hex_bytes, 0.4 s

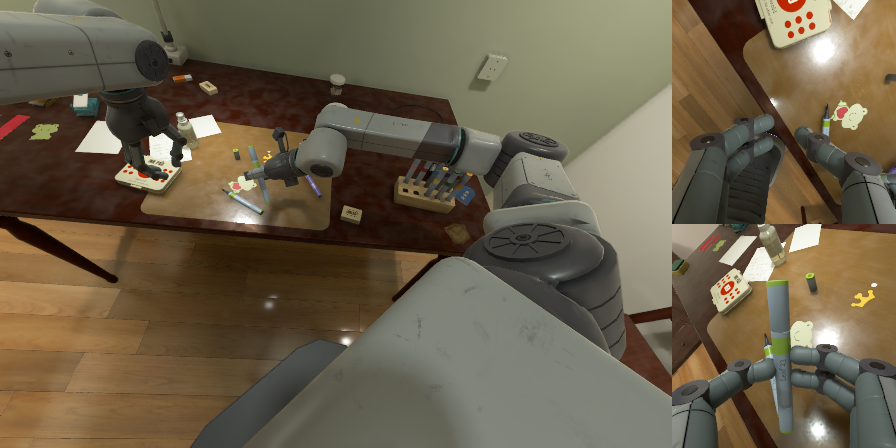R -135 490 446, -69 66 32, 65 35 68, 10, tips 0 -15 129, 12 12 130, -12 12 130. L -303 420 381, -1 100 0, 57 0 82, 20, tips 0 19 146, 12 -18 147, -12 -18 146. Camera 580, 12 84 53, 99 -14 0

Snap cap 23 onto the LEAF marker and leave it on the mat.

7C09677FB5F7657A57FFF800800800800800800800800800800800800800800800D6D800800800800800800800800800
